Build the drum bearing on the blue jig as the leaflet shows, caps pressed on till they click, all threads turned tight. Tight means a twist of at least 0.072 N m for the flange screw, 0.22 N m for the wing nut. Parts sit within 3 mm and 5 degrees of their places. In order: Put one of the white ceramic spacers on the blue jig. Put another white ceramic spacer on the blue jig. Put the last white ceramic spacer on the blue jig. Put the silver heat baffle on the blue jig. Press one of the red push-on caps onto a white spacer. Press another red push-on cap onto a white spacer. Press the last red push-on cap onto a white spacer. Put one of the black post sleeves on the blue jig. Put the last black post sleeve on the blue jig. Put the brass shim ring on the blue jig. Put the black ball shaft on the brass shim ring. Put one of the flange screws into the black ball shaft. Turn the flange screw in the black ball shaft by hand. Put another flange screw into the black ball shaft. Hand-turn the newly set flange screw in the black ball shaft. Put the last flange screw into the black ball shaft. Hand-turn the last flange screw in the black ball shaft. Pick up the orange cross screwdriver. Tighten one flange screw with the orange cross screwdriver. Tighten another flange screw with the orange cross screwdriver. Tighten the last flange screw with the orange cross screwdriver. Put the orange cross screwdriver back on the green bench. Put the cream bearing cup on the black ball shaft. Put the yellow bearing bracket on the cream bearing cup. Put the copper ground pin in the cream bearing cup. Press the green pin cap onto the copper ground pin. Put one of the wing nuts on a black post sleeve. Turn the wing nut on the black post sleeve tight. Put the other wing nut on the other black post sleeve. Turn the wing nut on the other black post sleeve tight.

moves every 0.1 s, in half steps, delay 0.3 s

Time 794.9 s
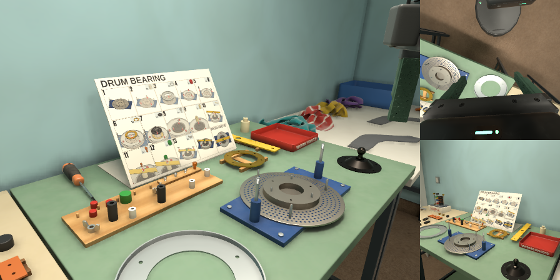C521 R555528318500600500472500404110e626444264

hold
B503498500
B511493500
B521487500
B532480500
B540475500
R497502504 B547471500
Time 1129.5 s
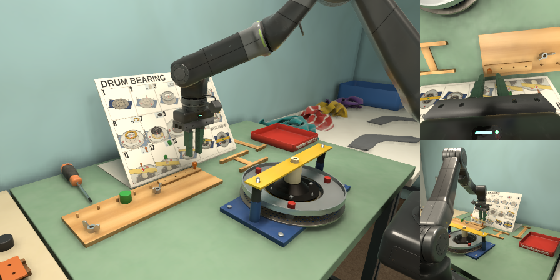C521 R493586439500600500428500430024e562477400

R502500500
hold
hold
hold
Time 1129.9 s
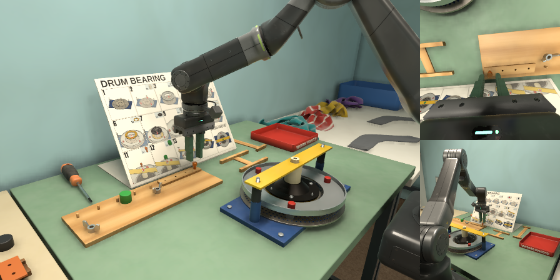C521 R493589439500600500428500430024e561479401

hold
R502496500
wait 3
R504498499
hold
hold
R502498500
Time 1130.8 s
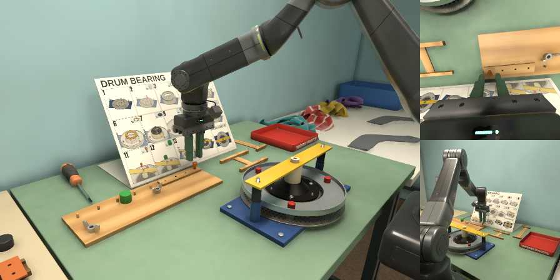C521 R493588439500600500428500430024e561479401

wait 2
R504508501
R504518499
R502522498
R502516498500500500475
R504508501
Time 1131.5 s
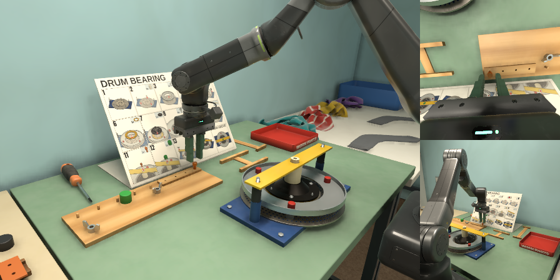C521 R494590439500600500428500430024e561479401

R504502501
hold
hold
hold
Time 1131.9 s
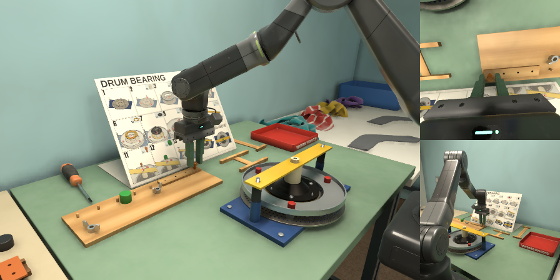C521 R494593439500600500428500430013e559480401

R502496500
R504476499
R511454496
R534440482
R559434469
R579436458
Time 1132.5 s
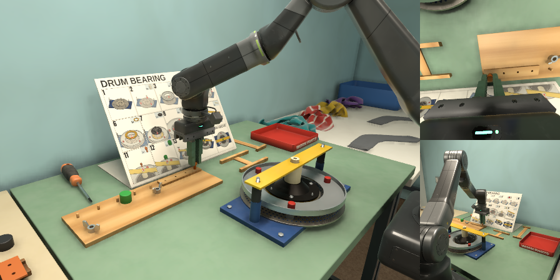C521 R494591439500600500428500430012e560479401

R591444452
R596452447
R598456446
R600460446
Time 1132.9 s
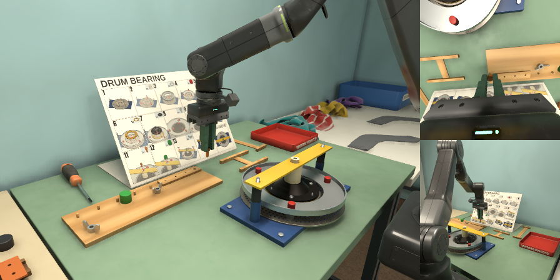C521 R505578433499600500428500430012e572467396

R602464446
R602468446
R600472446
R591482450
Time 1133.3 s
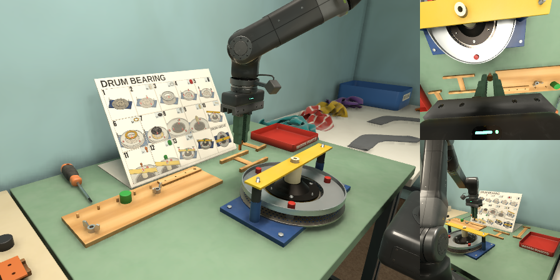C521 R526569421499600500428500430012e592454388

R577492460
R550504473
R527512485
R511516494
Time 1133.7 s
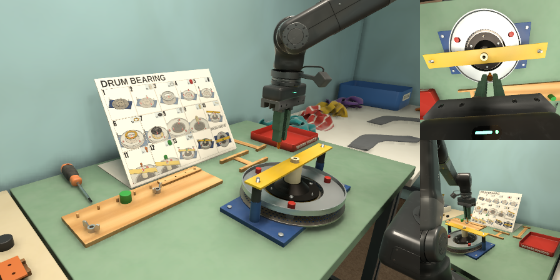C521 R547563410499600501428500430012e613446381

R502512498
R500508500
hold
hold
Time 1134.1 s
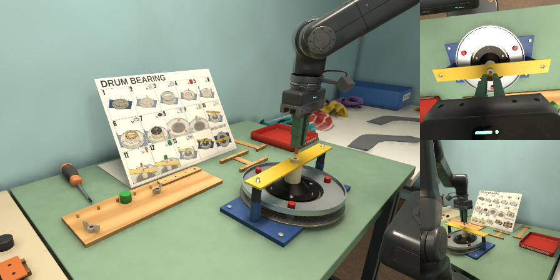C521 R554565406500600500428500430012e619445379

hold
hold
hold
R500500502
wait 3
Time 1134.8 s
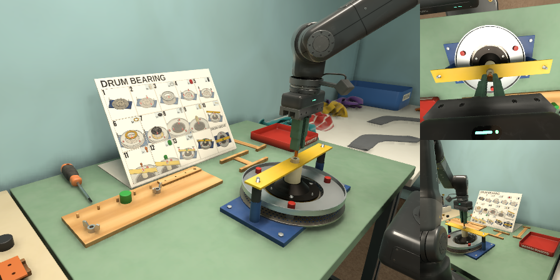C521 R554566406500600500428500430012e618446379

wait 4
R502502498
R502506498
R500508500
R500508502
R502508500
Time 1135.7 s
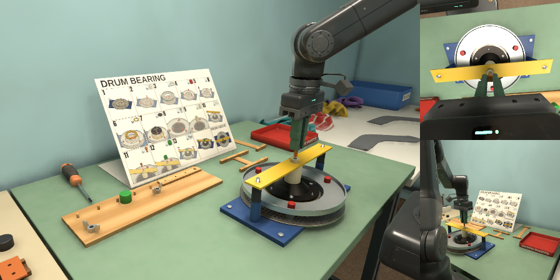C521 R554566406500600500428500430012e618446379

R502508500
R502508500
R500508500
R500508500
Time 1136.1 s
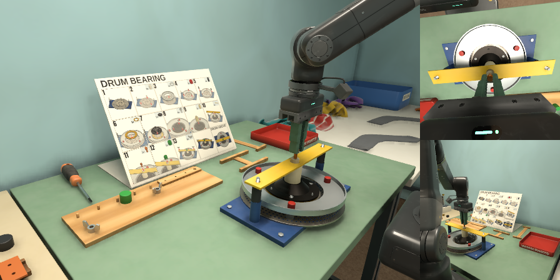C521 R554568406500600500428500430012e616446380

R502508500
R502508500
R502508500
R500508500
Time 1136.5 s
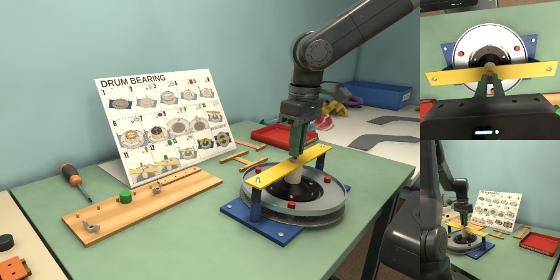C521 R554570406500600500428500430012e614446380

R500506500
R502500500
hold
hold
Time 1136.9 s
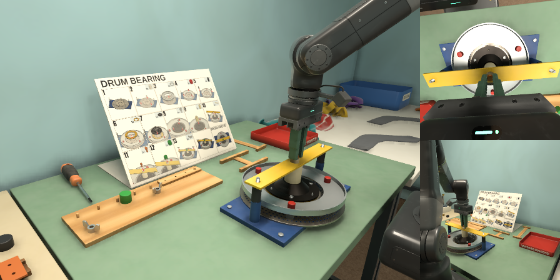C521 R554572406500600500428500430012e613447380

R500500500
hold
hold
R500500500500500500510
R500500500500500500507
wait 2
R500494500
R496474499
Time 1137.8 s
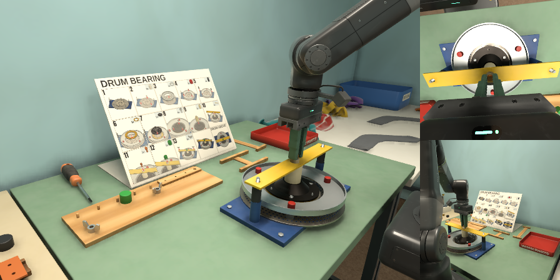C521 R554572406500600500428500430012e613447380

R482458499
R448458496
R416468494500500500517
R394484492
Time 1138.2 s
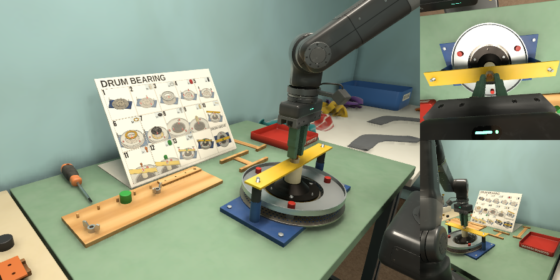C521 R553570406500600500428500430019e614446380

R384498490
R382508490
R384514490
R384518490
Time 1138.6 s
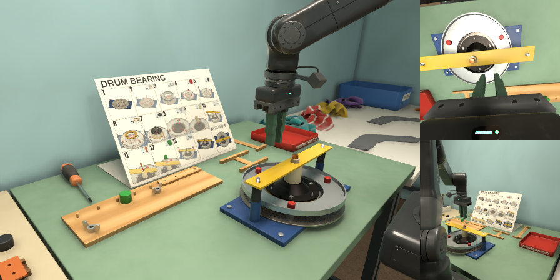C521 R537563404500600500428500430019e606448380

R384522490
R386526490
R388528491
R388530491
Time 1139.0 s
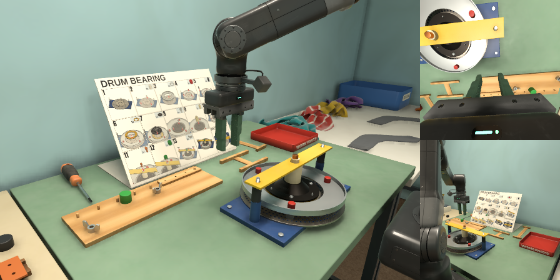C521 R510566402501600500428501430036e585457380

R390534491
R392540491
R396542492
R406546492
